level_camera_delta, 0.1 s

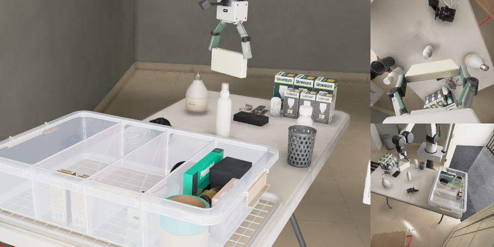R 139 291 1531, 0 100 0, -63 0 78, 124. Base. Camera 538, 1 31 95, 100 -3 0

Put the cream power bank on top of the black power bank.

R535521549500487500462 B500500500
